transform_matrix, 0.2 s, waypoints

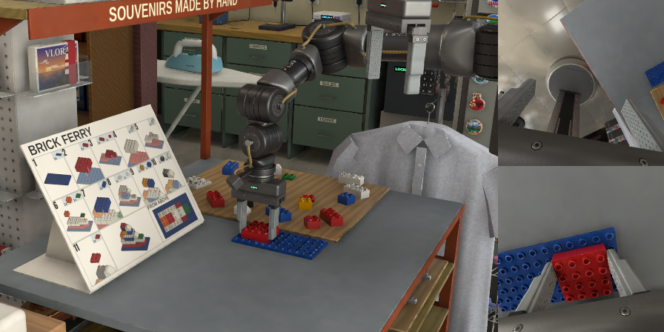R 503 -441 27, 0 0 -100, 72 -70 0, 62. L 455 7 448, 0 0 -100, 0 -100 0, 110. Base. Camera 992 965 639, -30 -91 -30, -95 30 3
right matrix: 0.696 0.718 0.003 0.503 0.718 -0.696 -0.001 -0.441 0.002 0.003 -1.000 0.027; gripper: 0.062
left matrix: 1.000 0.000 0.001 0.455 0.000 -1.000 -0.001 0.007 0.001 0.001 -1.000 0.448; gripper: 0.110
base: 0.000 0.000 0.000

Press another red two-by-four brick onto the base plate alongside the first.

right matrix: 0.696 0.718 0.003 0.503 0.718 -0.696 0.000 -0.441 0.002 0.002 -1.000 0.027; gripper: 0.075
left matrix: 1.000 0.000 0.000 0.457 0.000 -1.000 0.001 0.005 0.000 -0.001 -1.000 0.447
